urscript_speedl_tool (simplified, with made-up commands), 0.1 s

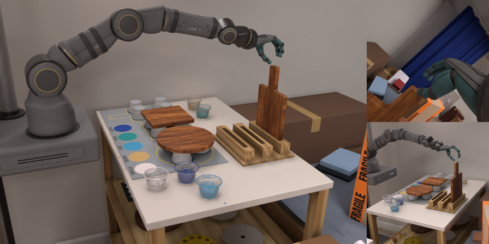R 307 293 1278, 51 84 19, 79 -54 30, 28, tips 13 19 104, 20 59 105, 5 60 105. Base. Camera 616, 0 38 92, 100 0 0

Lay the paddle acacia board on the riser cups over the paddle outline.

speedl(in_tool([-0.018, -0.025, 0.058, 0.36, 0.02, 0.01]), a=5)
rq_move(147)
set_thumb([0.000, -0.040, 0.000])
set_index([-0.005, 0.048, 0.000])
set_middle([0.000, 0.040, 0.000])
set_base([0.000, 0.000, 0.00])
